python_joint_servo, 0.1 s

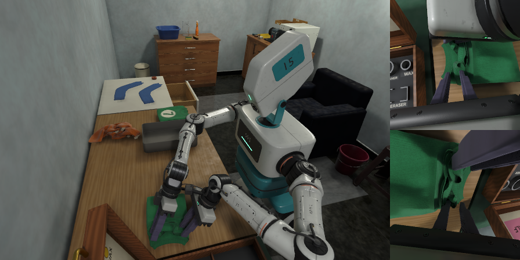R joints 93 -13 -92 55 75 -63 -102, 588 203 816, 43 32 -85, 1 93 35, 26. L joints 105 56 -103 127 70 -76 73, 476 211 812, 47 -1 -88, -3 -100 0, 26. Torso joints 197. Base. Camera 567 648 1592, -22 -78 -58, -97 25 2
right.servo_j([1.621, -0.232, -1.602, 0.959, 1.314, -1.092, -1.783])
right.gripper.move(0.026)
left.servo_j([1.834, 0.980, -1.795, 2.223, 1.214, -1.318, 1.277])
left.gripper.move(0.026)
torso.move(0.197)
base.move(0.000, 0.000, 0.000)

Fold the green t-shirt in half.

right.servo_j([1.626, -0.250, -1.577, 0.927, 1.323, -1.083, -1.795])
left.servo_j([1.855, 1.015, -1.779, 2.223, 1.248, -1.331, 1.235])
